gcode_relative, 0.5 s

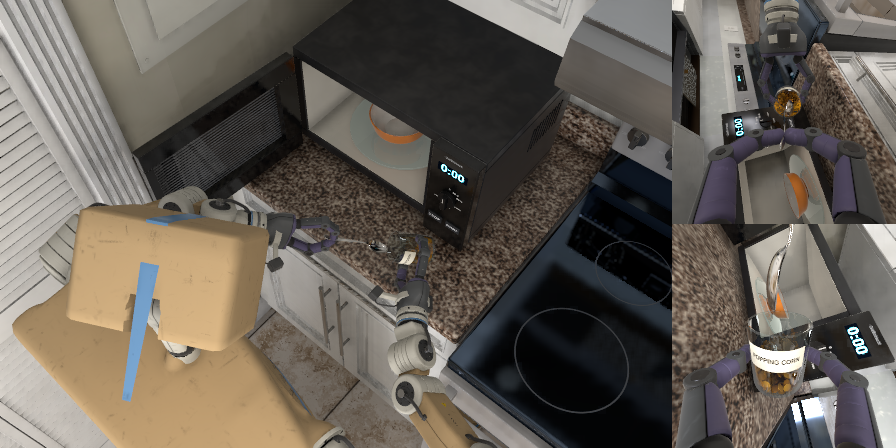R 510 0 1044, 79 60 -7, 28 -26 92, 56, tips 0 -42 146, 0 30 146. L 402 105 1106, 66 -66 -36, -26 25 -93, 0, tips 0 8 129, 0 -6 130. Camera -84 -377 2183, 39 39 -83, 66 -75 -4

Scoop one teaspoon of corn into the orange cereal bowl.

T1 G91 G1 X0.0 Y0.1 Z0.2 A-0.2 B-0.4 C0.0 S41.3
T2 G91 G1 X20.4 Y-10.1 Z-10.9 A3.3 B2.9 C-0.4 S0.0
